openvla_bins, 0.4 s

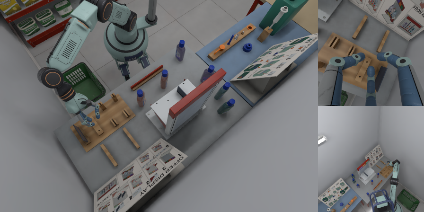R -303 63 826, 39 67 63, -75 63 -20, 31, tips 0 -24 147, 20 12 146, -20 12 146. Base. Camera 975, 1 -35 -94

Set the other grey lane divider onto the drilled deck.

64 162 157 128 128 128 56 128 128 128 128 128 128 128 128 128 128 128 128
